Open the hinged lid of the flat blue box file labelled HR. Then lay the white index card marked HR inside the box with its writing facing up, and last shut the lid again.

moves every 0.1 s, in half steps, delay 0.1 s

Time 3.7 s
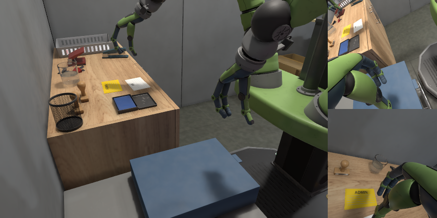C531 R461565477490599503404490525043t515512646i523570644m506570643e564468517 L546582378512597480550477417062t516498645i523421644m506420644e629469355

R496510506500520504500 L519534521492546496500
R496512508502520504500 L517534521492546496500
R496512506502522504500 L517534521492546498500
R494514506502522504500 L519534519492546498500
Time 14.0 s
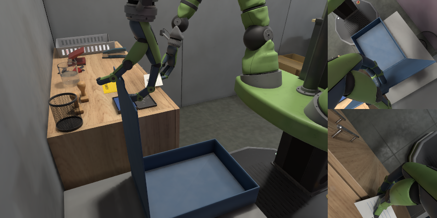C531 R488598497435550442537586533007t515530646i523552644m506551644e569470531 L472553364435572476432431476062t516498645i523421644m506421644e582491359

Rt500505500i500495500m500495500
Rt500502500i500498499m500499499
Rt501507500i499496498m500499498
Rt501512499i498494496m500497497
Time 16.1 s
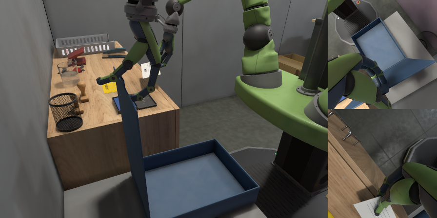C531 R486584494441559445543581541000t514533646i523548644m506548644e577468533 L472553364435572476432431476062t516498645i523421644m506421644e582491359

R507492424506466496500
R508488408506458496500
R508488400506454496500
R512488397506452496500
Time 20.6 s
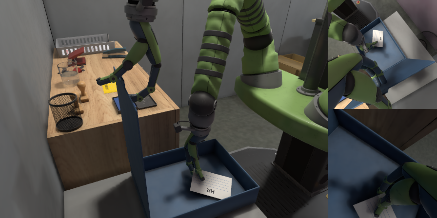C531 R525642382519583448471555578006t514530646i524551644m506551644e553503437 L472553363435572476432431476062t516498645i523421644m506421644e582490359

R497512512531502513500t501484500i499515499m500511500
R495506520528500511500t501492500i499509500m500507500 L502498502
R493502526524500509500t500499500i500502501m500503500
R491498530516500505500
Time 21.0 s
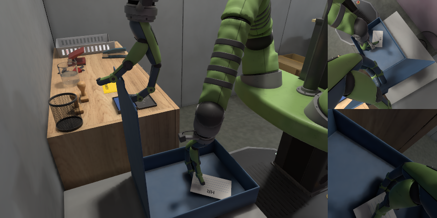C531 R524645384513592464469538587034t515516647i523566643m506563644e561508429 L472553363435572476432431476062t516498645i523421644m506421644e582491359

R489494532508500504500
R493474524
R497446512
R500412504498500500500
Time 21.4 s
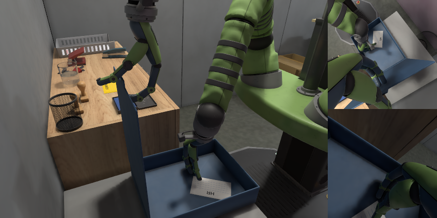C531 R523644389511595471468531590031t515518647i523564644m506564644e563507428 L472553363435572476432431476062t516498645i523421644m506421644e582491359

R500386502494500498500
R498372506486500495500
R498368510478500491500
R497370512469500487500e477412619
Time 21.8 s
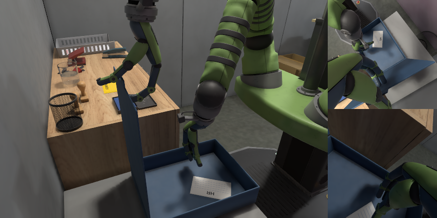C531 R522627390511594468468534588031t515518647i523564644m506564644e565496437 L472553363435572477432431476062t516498645i523421644m506421644e582490359

R497370512465500486500e474418629
R495370512463500486500e474428633
R497372512463500486500
R498392510468500489500
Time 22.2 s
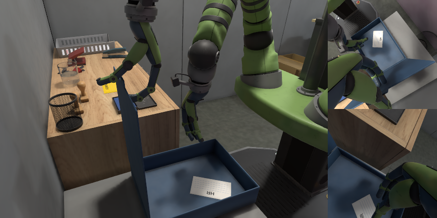C531 R522602390519584448472555579031t515518647i523564644m506564644e561478463 L472553363435572476432431476062t516498645i523421644m506421644e582491359

R498416508476500491500
R500450504486498495500
hold
hold
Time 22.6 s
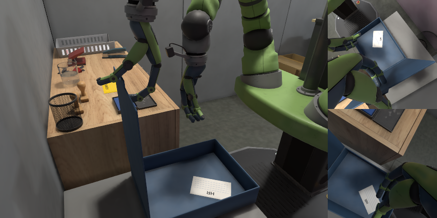C531 R522588391522575438475566571031t515518647i523564644m506564644e561474473 L472553363435572476432431476062t516498645i523421644m506421644e582491359

hold
hold
R491492518500498500500t500494500i500506500m500506500
R478484539500496500500t500488499i500511500m500512500 L506498502
R461472564500492500500t500484498i500516500m500516500 L520498507498498504500
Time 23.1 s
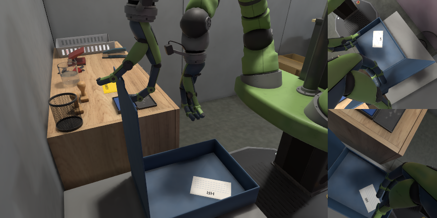C531 R521587392523574437474567570037t514515647i523567644m506567644e560474476 L472553363435572476432431476062t516498645i523421644m506421644e582490359

R451466580500488500500t501483497i500517499m500517500 L539498516496498508500
R444460591500486500500t501483497i500517500m500517500 L561498523495496514500
R442460595500486500500t500484500i500517500m500517500 L579500529495496516500
R440460595500486500500t500485500i500517500m500517500 L594506534493494518500
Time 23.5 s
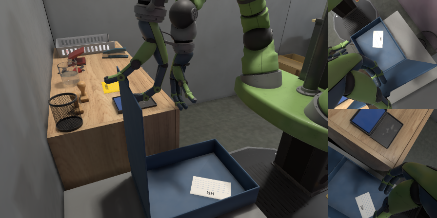C531 R513582406527574439470567568080t515494644i523589644m506589644e559471487 L479553366431568474436427476062t516498645i523421644m506421644e593483358

R442460595500486500500t500486498i500517499m500517499 L604512537493494520500
R442460595500484500500t500485495i500513499m500513499 L610520541491494522500
R442462595500484500500m500508500 L614528543491494524500
R442462593500484500500 L614536543489492523500
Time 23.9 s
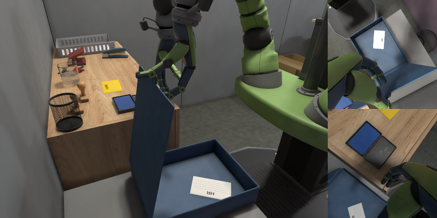C531 R504576420532574441465567565114t515478643i523608644m506608643e558471495 L493554371425559469446419478062t516498645i523421644m506421644e606475359

R444462591500486500500 L612542543491492520500
R453466576500488500500 L606546539500492502500
R463472560500492500500 L598548536509494484500
R480484535 L587552530517494467500
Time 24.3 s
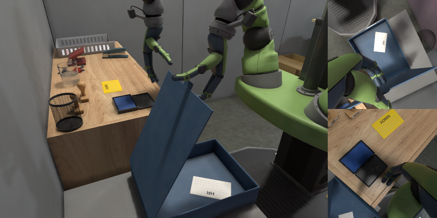C531 R495569436537574444459567562118t515473641i523610643m506611644e557471503 L512561377420547463457412480062t516498645i523421644m506421644e621469362

R491494516500498500500 L583560528518494463500
R500498504 L583570526520492461500
L583580526520492461500
L577592525520492461500
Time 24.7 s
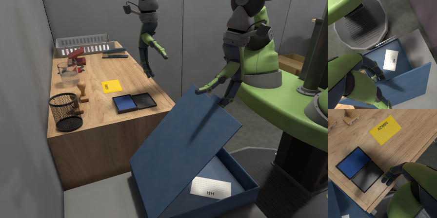C531 R492568440539574445458567561118t515473641i523610643m506611644e556471505 L528572383432565465442424470062t516498645i523421644m506421644e622469361

L569602523520492463500
L563612519517492471500
L559616519511492481500
L553620518507494488500
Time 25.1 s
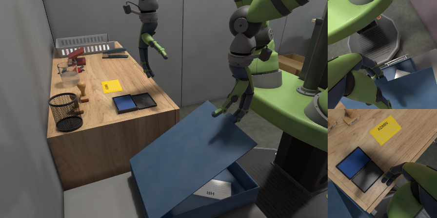C531 R492568440538574445458567561118t515473641i523610643m506611644e557471505 L541590387450581471430442459062t516498645i523421644m506421644e614472359

L545618516506494492500
L534614511506494492500
L526606507506494494500
L520592505506496494500e426542505
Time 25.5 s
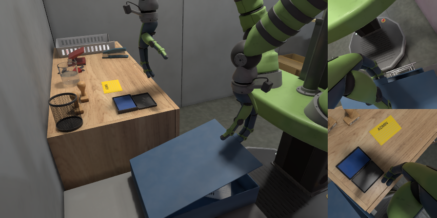C531 R492568440538574445458567561118t515472641i523610643m506611644e557471505 L549611389456585472428448454062t516498645i523421644m506421644e601478358

L514578503504496494500
L512560503
L508550502502500496500
L506540502
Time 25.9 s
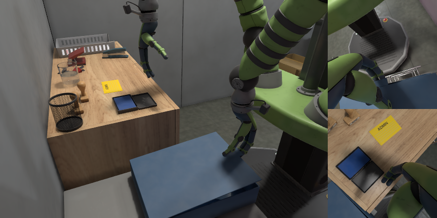C531 R492568440538574445458567561118t515472641i523610643m506611644e557471505 L552625390460588473427452451062t516498645i523421644m506421644e589485359

L508534502
L520522507
L537510512t499503500i500497500m500497500
L544484508t499508499i500492500m500492500
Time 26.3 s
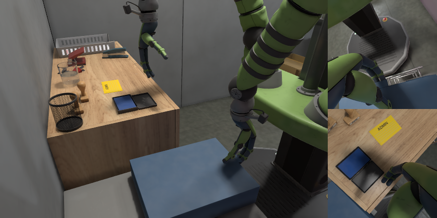C531 R492568440538574445458567561118t515473641i523610643m506611644e557471505 L553632390461588474426453451062t516498645i523421644m506421644e584488360

L542458498t500513498i500487500m500487500
L533426485t500514500i500484500m500484500
L525406475t500514500i500483500m500483500
L519394467t500516497i500483499m500483499
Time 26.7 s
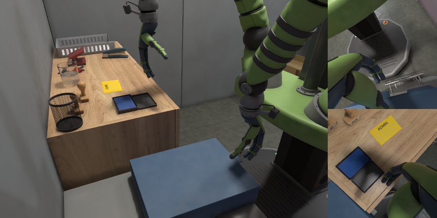C531 R492568440539574445458567561118t515472641i523610643m506611644e557471505 L561625390461588474427453451091t515511645i523405644m506405644e596481358

L519394467t500515495i500488499m500488499
L515408471m500493500
L511428479i500498500
L507458488
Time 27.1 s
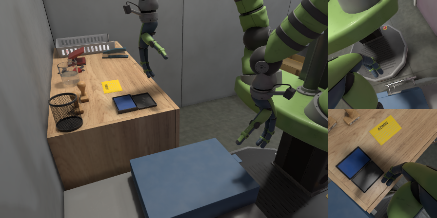C531 R492568440539574445458567561118t515473641i523610643m506611644e556471505 L563609385461588474427453451118t515527641i523390643m506390643e612474355

L504480494
hold
hold
hold
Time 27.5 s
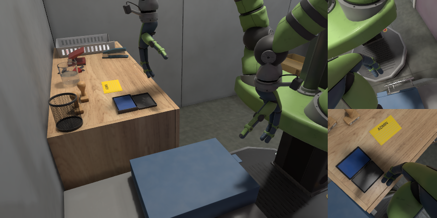C531 R492568440538574445458567561118t515472641i523610643m506611644e556471505 L564604384461588474426453451118t515528640i523390643m506389644e618472355

hold
hold
hold
L500500502
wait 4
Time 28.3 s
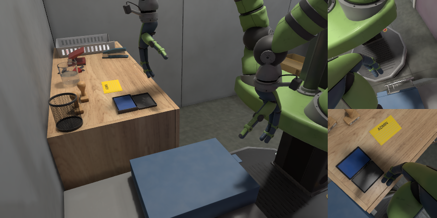C531 R492568440538574445458567561118t515472641i523610643m506611644e556471505 L564604384461588474426453451118t515528640i523390643m506389644e617472355

hold
hold
hold
hold
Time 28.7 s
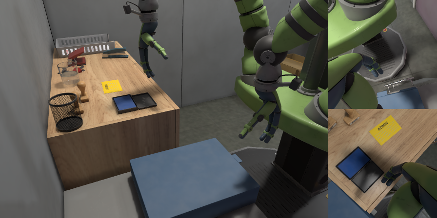C531 R492568440538574445458567561118t515472641i523610643m506611644e556471505 L564604384461588474426453451118t515528640i523390643m506389644e617472355

hold
hold
hold
hold
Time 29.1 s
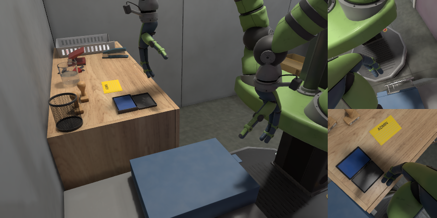C531 R492568440538574445458567561118t515472641i523610643m506611644e556471505 L564604384461588474426453451118t515528640i523390643m506389644e617472355

done
